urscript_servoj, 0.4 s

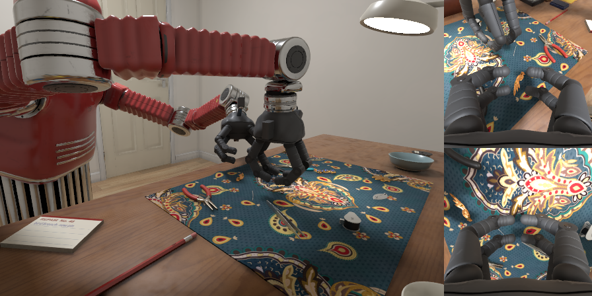R joints 120 36 -103 65 -76 85 -113, 710 -283 32, 6 8 -100, 78 -63 0, 8, tips 18 -12 130, 18 12 131, -18 12 131, -18 -12 131. L joints 83 5 -54 74 -96 64 -123, 643 -183 47, 6 -83 -56, -100 -7 -1, 24, tips 18 20 131, 18 -20 131, -18 -20 131, -18 20 131. Torso joints 185. Camera 594 -757 222, 0 97 -25, 100 1 2
servoj([2.0982, 0.6305, -1.7904, 1.1343, -1.3260, 1.4876, -1.9772]) # right
rq_move(239) # right
set_thumb([0.018, -0.012, 0.130]) # right
set_index([0.018, 0.012, 0.131]) # right
set_middle([-0.018, 0.012, 0.131]) # right
set_ring([-0.018, -0.012, 0.131]) # right
servoj([1.4560, 0.0865, -0.9433, 1.2926, -1.6712, 1.1160, -2.1444]) # left
rq_move(207) # left
set_thumb([0.018, 0.020, 0.131]) # left
set_index([0.018, -0.020, 0.131]) # left
set_middle([-0.018, -0.020, 0.131]) # left
set_ring([-0.018, 0.020, 0.131]) # left
set_torso([0.185])

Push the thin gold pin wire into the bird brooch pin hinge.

servoj([2.0877, 0.5564, -1.8217, 1.0325, -1.3396, 1.5503, -1.9692]) # right
set_thumb([0.018, -0.011, 0.130]) # right
set_index([0.018, 0.011, 0.131]) # right
servoj([1.4485, 0.0661, -0.9546, 1.2671, -1.6797, 1.0982, -2.1560]) # left
rq_move(206) # left
